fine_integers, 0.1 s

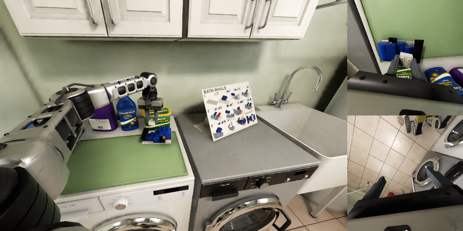R 279 -292 1088, 0 0 -100, 0 100 0, 110. L 502 471 993, 0 0 -100, -45 89 0, 30. Base. Head 36 29. Camera 114 54 1328, 71 52 -48, 59 -81 0
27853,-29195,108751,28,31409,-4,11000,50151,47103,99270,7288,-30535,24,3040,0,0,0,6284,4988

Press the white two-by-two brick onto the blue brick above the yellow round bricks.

27854,-29210,108744,28,31416,3,11000,52716,44764,98570,9270,-29994,26,31,-1,-1,1,6272,4989
